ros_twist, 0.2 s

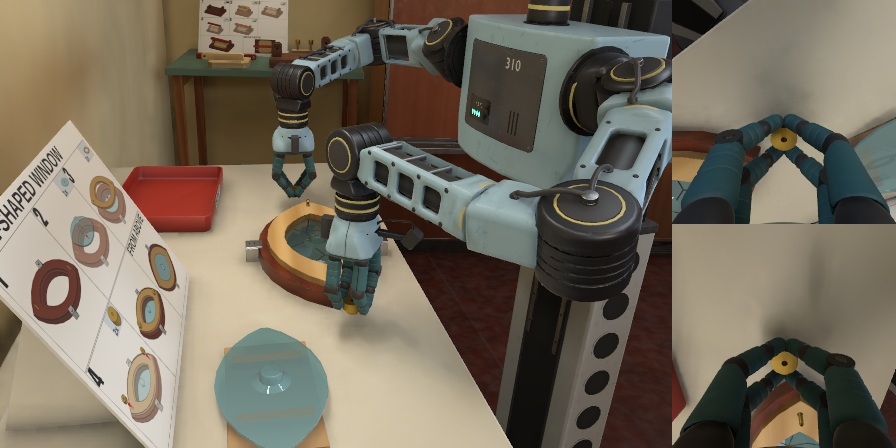R 361 -338 45, -1 0 -100, -98 19 1, 0, tips 19 -5 132, 19 9 131, -19 7 131, -19 -7 131. L 402 123 44, 0 0 -100, 64 77 0, 0, tips 19 7 131, 19 -8 131, -19 -7 132, -19 8 131. Base. Camera 686 822 493, -31 -86 -40, -94 33 3

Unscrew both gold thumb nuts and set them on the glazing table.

right_twist: {linear: {x: -0.001, y: -0.001, z: -0.062}, angular: {x: 0.01, y: 0.00, z: -0.14}}
right_gripper: {position: 0.000}
right_thumb: {thumb_x: 0.000, thumb_y: 0.000, thumb_z: 0.000}
right_index: {index_x: 0.000, index_y: 0.000, index_z: 0.000}
right_middle: {middle_x: 0.000, middle_y: 0.000, middle_z: 0.000}
right_ring: {ring_x: 0.000, ring_y: 0.000, ring_z: 0.000}
left_twist: {linear: {x: -0.002, y: -0.002, z: -0.061}, angular: {x: 0.01, y: 0.01, z: -0.10}}
left_gripper: {position: 0.000}
left_thumb: {thumb_x: 0.000, thumb_y: 0.000, thumb_z: 0.000}
left_index: {index_x: 0.000, index_y: 0.000, index_z: 0.000}
left_middle: {middle_x: 0.000, middle_y: 0.000, middle_z: 0.000}
left_ring: {ring_x: 0.000, ring_y: 0.000, ring_z: 0.000}
cmd_vel: {linear: {x: 0.000, y: 0.000}, angular: {z: 0.00}}
